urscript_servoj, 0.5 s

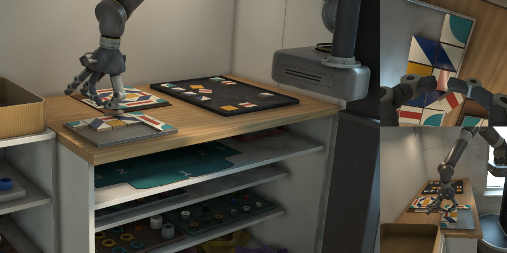R joints -41 50 1 85 -9 44 17, 544 447 60, 5 11 -99, 98 18 7, 14, tips 0 -22 158, 30 124 157, 0 16 160, -30 124 157. Torso joints 766. Base. Camera -820 1243 498, 73 -61 -30, -63 -78 4
servoj([-0.7157, 0.8805, 0.0172, 1.4840, -0.1512, 0.7742, 0.3032])
rq_move(231)
set_thumb([0.000, -0.022, 0.158])
set_index([0.030, 0.124, 0.157])
set_middle([0.000, 0.016, 0.160])
set_ring([-0.030, 0.124, 0.157])
set_torso([0.766])
set_base([0.000, 0.000, 0.0000])

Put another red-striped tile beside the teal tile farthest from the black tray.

servoj([-0.7604, 0.8712, -0.0364, 1.4846, -0.1416, 0.7862, 0.4116])
rq_move(173)
set_thumb([0.000, -0.038, 0.160])
set_index([0.030, 0.125, 0.157])
set_middle([0.000, 0.035, 0.161])
set_ring([-0.030, 0.125, 0.157])
set_base([0.000, 0.000, 0.0002])
